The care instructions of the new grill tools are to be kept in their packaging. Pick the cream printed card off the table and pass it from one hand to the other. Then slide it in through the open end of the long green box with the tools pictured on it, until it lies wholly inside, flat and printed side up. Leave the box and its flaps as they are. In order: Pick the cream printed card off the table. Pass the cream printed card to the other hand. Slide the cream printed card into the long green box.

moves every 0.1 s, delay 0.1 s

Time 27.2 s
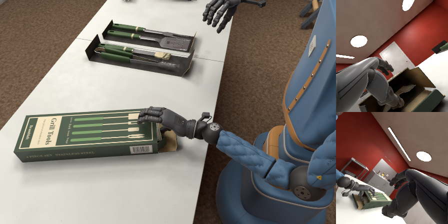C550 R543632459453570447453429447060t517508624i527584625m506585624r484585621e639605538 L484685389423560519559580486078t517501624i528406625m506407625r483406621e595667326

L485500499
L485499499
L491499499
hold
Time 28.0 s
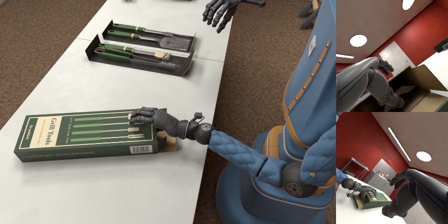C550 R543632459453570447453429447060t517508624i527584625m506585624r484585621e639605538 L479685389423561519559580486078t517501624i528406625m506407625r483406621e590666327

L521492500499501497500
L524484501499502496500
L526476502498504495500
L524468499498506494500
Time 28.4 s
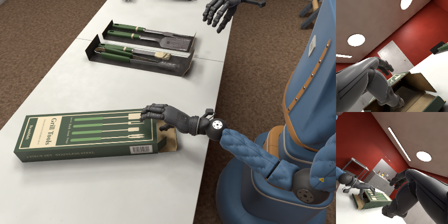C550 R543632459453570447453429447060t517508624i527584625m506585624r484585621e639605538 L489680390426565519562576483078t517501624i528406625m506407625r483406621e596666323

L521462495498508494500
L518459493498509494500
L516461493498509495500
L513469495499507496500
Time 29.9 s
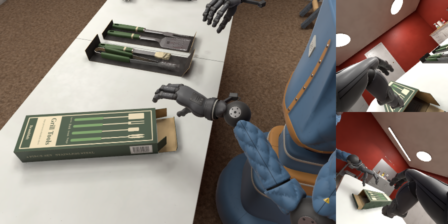C550 R543632459453570447453429447060t517508624i527584625m506585624r484585621e639605538 L502656387439574528567567468078t517501624i528406625m506407625r483406621e584653298

done
